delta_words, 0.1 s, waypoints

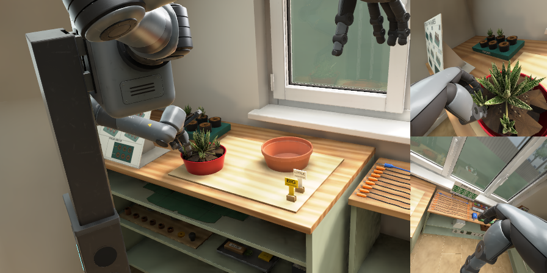R 272 159 745, 0 100 0, 90 0 44, 96, tips 17 -13 122, 29 106 123, 6 107 125, -18 107 121. L -133 623 1365, 29 94 16, 49 0 -87, 23, tips 16 -27 123, 26 -70 124, 6 -62 124, -13 -41 59. Base. Camera 1520, -4 39 92, 99 10 0

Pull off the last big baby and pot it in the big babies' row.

R right 0 tipaway 0t500500500i500500500m500500500r500500500 L up 22 away 1 tipaway 0 close 19t502486497i500507499m500509496r500499498 B500500500
